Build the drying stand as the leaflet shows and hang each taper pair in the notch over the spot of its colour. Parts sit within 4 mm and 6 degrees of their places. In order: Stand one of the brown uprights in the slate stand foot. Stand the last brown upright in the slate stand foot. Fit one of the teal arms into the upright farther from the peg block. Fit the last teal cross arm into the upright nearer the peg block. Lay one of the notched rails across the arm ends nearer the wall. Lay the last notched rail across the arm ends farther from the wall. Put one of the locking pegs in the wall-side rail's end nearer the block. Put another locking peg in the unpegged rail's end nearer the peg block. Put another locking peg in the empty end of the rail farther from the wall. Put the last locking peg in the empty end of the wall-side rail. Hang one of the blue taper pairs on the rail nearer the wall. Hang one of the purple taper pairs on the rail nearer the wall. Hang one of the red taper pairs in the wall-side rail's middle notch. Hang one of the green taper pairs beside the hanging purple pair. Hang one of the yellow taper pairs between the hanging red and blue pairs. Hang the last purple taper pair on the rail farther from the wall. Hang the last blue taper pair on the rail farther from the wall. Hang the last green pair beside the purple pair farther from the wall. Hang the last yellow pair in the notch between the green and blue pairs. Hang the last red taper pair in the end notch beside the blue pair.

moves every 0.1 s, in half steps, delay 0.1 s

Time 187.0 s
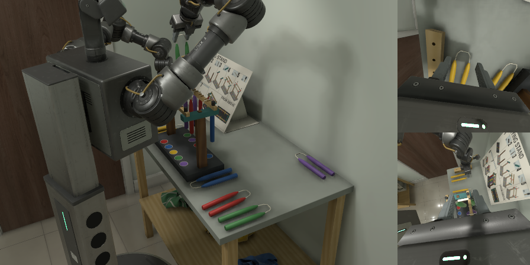C528 R473607645472577557590500544042e525558550 L449708708500600499544499410058e396607706

R502524499502502501500e506508500
R502540501
R501554502
R500566500
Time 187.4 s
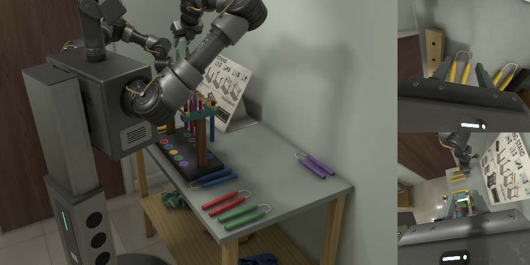C528 R473613645472576559590500543042e526560551 L449708707500600499544499410058e396607706

R500582500
R500592500
R499598498e521550529
R501600498e519552528
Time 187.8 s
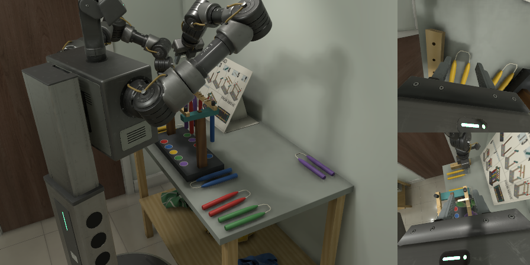C528 R473632645472576559590499543042e531569556 L449708708500600499544499410058e396607706

R500594500e517554528
R499588498
R499562498
R501538498
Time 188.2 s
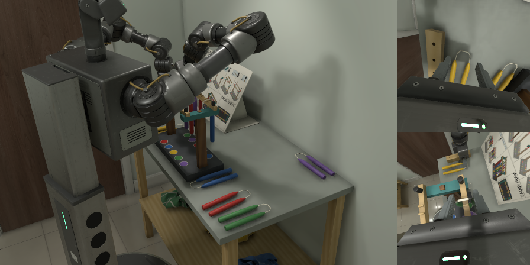C528 R473652645472576559590500543042e535581562 L449708708500600499544499410058e396607706

R500520500
R500510500
R500504500
hold
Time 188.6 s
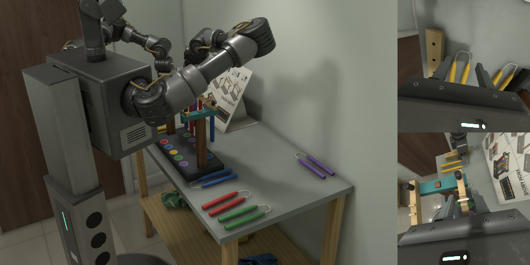C528 R473656645472576559590500543042e536585563 L449708708500600499544499410058e396607706

hold
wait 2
R499500498500502500516
hold
R500498500500500500500
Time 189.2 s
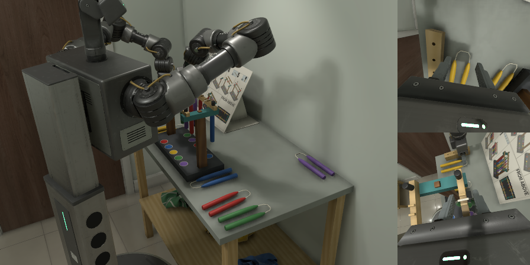C528 R473656645473576559591500542042e536585563 L449708708500600499544499410058e396607706

hold
R500500500
hold
hold
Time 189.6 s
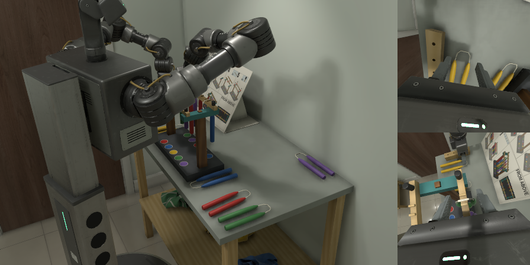C528 R473656645473576559591500542058e536585563 L449708708500600499544499410058e396607706

hold
hold
hold
R501494496 L500508500500498500500
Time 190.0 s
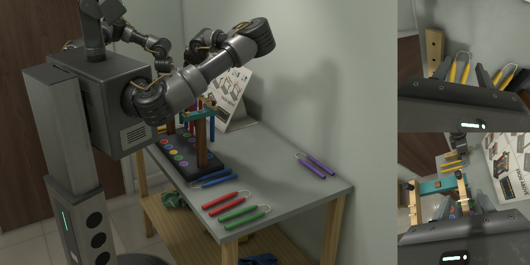C528 R473656645473576559591500543058e536585564 L449708708500600499544499410058e396607706

R504490493 L500516500
R508480485 L500528500502498499500
R512470478 L500536500
R516462468 L498538501
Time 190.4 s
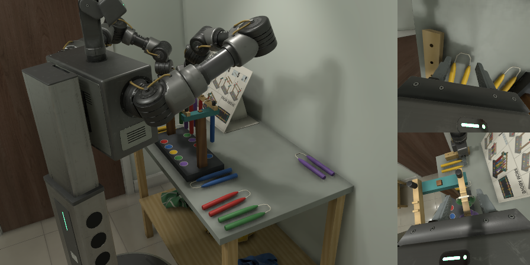C528 R475653643473576559591500542058e537584561 L449713708500600500545500411058e396610706

R526456461 L500534500
R552456451498500499500e520476419 L500524500
R579464443497500497471e526484398 L500514500500500500484
R604482437493500496500e527500394
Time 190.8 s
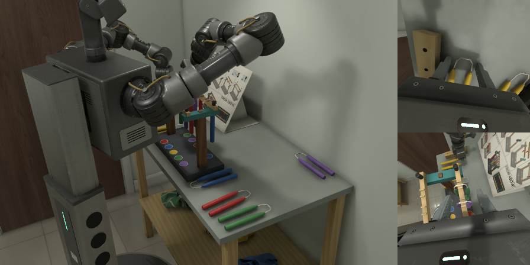C528 R483644633473577558591499542058e539578548 L449719708500600500545500411058e398615706

R620498435488500493500e524508399 L501500498
R614512443487500491500e516512422
R600522451486500489500e510510443 L500500500
R578522462489502491500 L498502501500500500497
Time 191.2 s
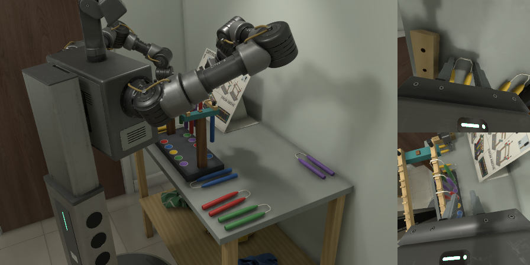C528 R507644620477582552590498542029e544580527 L449719708500600500545500411044e398615706

R560516472489502493500
R542514481
R526510488495500497500 L500500500
hold
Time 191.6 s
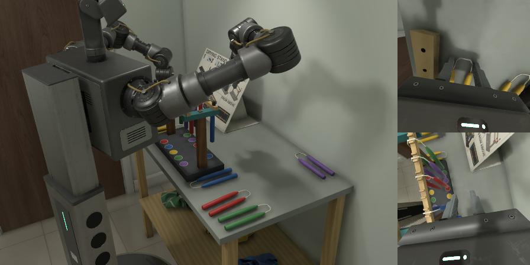C528 R519648614481586547591497542029e545581520 L449719708500600500545500411043e398615706

hold
R500500500
hold
R500500500 L500498500
L500490500
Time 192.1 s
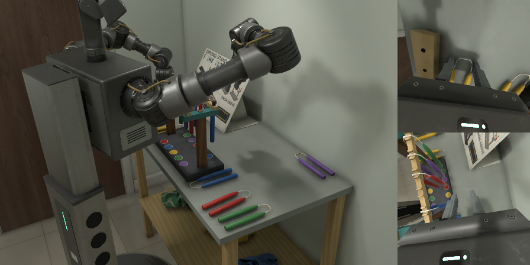C528 R520648613481587546591497542029e545582520 L449719708500600500545500411043e398615706

L498478499
L493458496
L488442493
L478430488e471450502
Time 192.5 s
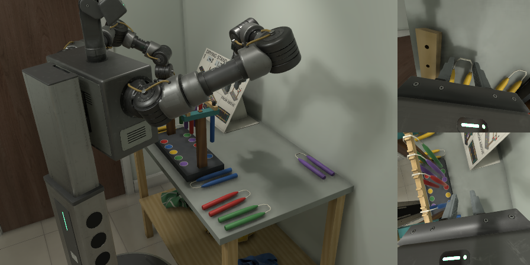C528 R520648613481587546591497542029e545582520 L448715707500600500545500411043e396612707

L470426484e463442501
L463430482
L460436479
L461446480
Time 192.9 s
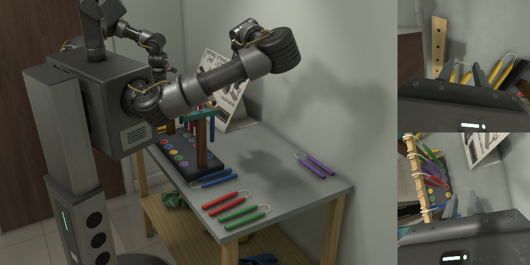C528 R520648613481587546591497542029e545582520 L442699704501600500545500411043e388601707

L466460483500500500490
L475474487500500500490
L484484490499500502490
L493494496
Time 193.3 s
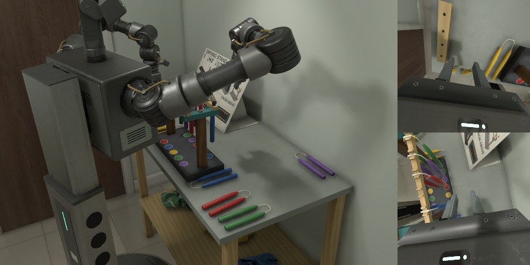C528 R520648613481587546591497542029e545582520 L435690701501600501545500411042e379595707

L498498499500500500500
L500500500
hold
hold
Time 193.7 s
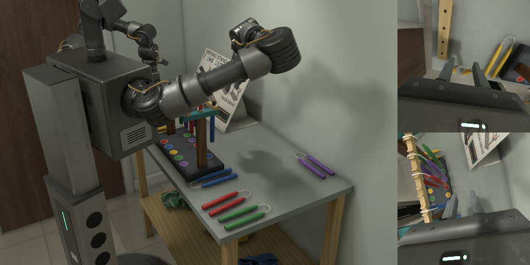C528 R520648613481587546591497542029e545582520 L434689700500600500545500411042e378595707

hold
R505502496 L500494500
R515504494499500498500 L500486500
R533512484497500497500 L499472498
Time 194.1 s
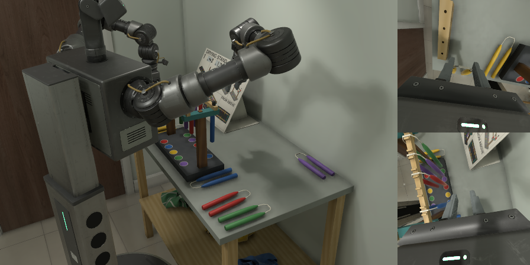C528 R521648613482587546591497542029e545582520 L434688700500600500545500411042e378595707

R551522474494500495500 L501456496501500498500
R582538459489500493500e504510480 L503426491504500493500
R610552448484502490500e505510482 L507400481508500485500
R619558446481502487500e505512494 L511384467512500478500
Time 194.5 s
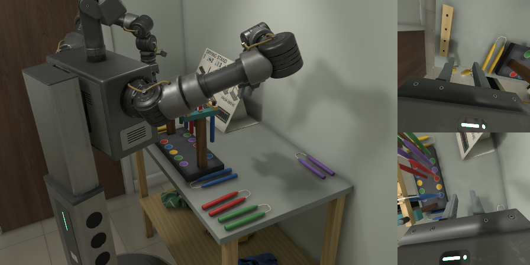C528 R535655606485590541591496542029e546584516 L434676699505600503545500411042e375589706

R621564445478502484500e505512509 L517378459514502471500
R621568449478502482500 L523378458516504468500
R618576454476502482500 L529382456515508466500
R613586458476500482500e513542542 L536386454515520466500e458456471
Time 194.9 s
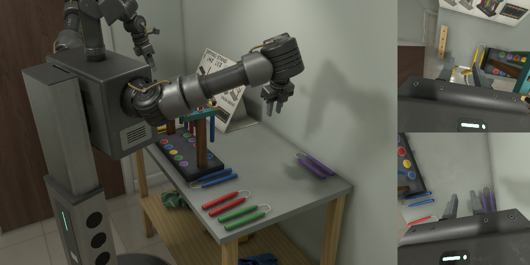C528 R561669594496596526590492542029e547587517 L438649690528595514543500410042e364577701

R605594460478500482500e515554544 L543392449513530467500e463464474
R592602464480502483500e515566542 L548396444508538471500e470478482
R576602469483502486500 L551400439507544473500e480486487
R552592478489502491500 L555404433503550476500e493488492
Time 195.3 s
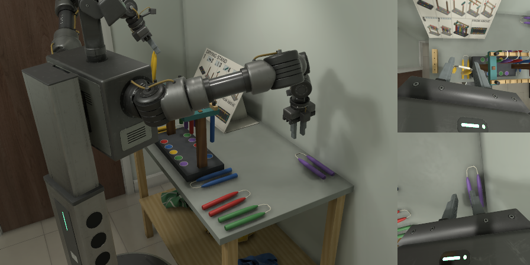C528 R582690585507599510590489543029e550598526 L448626678552585511520500402042e356569696

R530572489493500492500 L558412428501552481500e509488495
R511552497496500495500 L559422420498554488500e532482495
R504534499 L562430413498556494500e553476490
R501522502 L564438406499556496500e569470486
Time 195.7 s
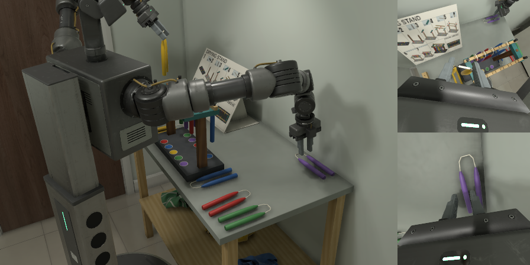C528 R588704583511599505589488543029e552608532 L460607661562578488481501402042e358565694

R500514500 L564448401499556498500
R500506500 L565458397498556501500
L565468395498554501500
L566480393499552498500
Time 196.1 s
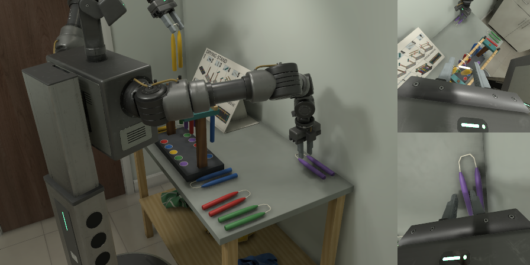C528 R588707583511599505589488543029e552610532 L474596639551577463442500419042e376559689

L565492389499548498500e606484458
L563510389500544500500e605492454
L557526397500538500500e601504455
L540538425498528499500e577514471
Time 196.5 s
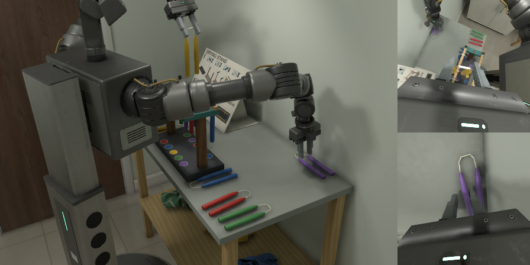C528 R588707583511599505589488543029e552610532 L488597615535578448417500445042e400555680

L524540455498518499500e550518487
L509536481500510500500
L499530496500504500500
L498520499
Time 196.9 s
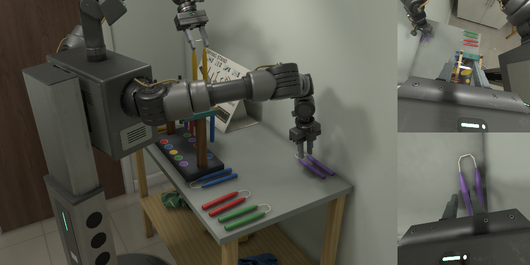C528 R588707583511599505589488543029e552610532 L492605606528577443410500456042e413558675

L500512500
hold
hold
hold
